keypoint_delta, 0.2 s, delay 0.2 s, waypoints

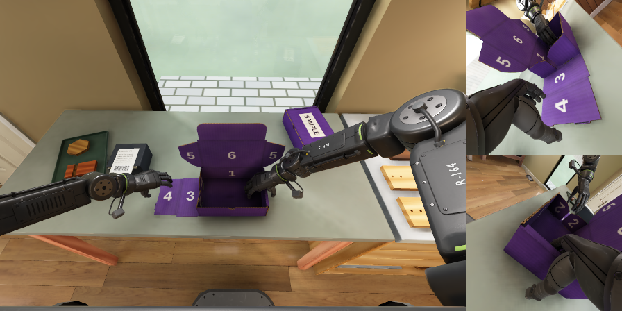R 99 643 324, 5 100 1, -100 5 2, 70, tips 13 -2 104, 17 81 105, 3 81 105, -10 81 102, -23 82 89. L -254 617 329, 2 97 23, -88 13 -46, 64, tips 13 -1 105, 17 -78 105, 4 -78 105, -10 -78 102, -23 -76 91. Base. Head 0 52. Camera 1520, 0 79 61, 100 0 0

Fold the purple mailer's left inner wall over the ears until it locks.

R499504499508499499499502499t499500500i501500500m501500501r500500500l500500500 L491500499497501501501497511t500500499i500500500m500500500r500500500l499497499 B500500500
